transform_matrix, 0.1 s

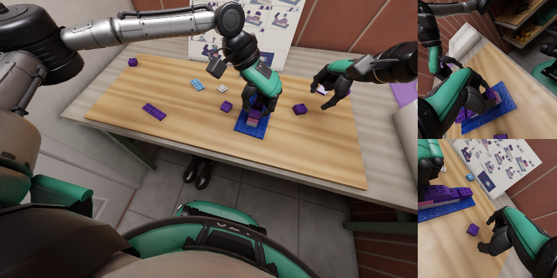R 520 -197 95, 1 0 -100, 92 39 1, 32, tips 16 15 124, 15 79 125, 6 43 74, -10 40 66, -22 39 60. L 430 -26 92, 0 0 -100, 15 99 0, 15, tips 15 -26 124, 15 -66 125, 7 -45 63, -10 -42 56, -22 -42 51. Base. Camera 141 19 420, 46 16 -87, 25 -97 -4
right matrix: -0.393 0.920 0.010 0.520 0.920 0.393 -0.002 -0.197 -0.005 0.008 -1.000 0.095; gripper: 0.032; thumb: 0.016 0.015 0.124; index: 0.015 0.079 0.125; middle: 0.006 0.043 0.074; ring: -0.010 0.040 0.066; little: -0.022 0.039 0.060
left matrix: -0.988 0.154 -0.004 0.430 0.154 0.988 0.001 -0.026 0.004 0.001 -1.000 0.092; gripper: 0.015; thumb: 0.015 -0.026 0.124; index: 0.015 -0.066 0.125; middle: 0.007 -0.045 0.063; ring: -0.010 -0.042 0.056; little: -0.022 -0.042 0.051
base: 0.000 0.000 0.000

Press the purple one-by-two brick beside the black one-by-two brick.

right little: -0.021 0.039 0.060
left matrix: -0.987 0.159 -0.003 0.432 0.159 0.987 -0.003 -0.027 0.002 -0.003 -1.000 0.092; gripper: 0.000; thumb: 0.017 -0.048 0.118; index: 0.018 -0.045 0.118; ring: -0.010 -0.042 0.057
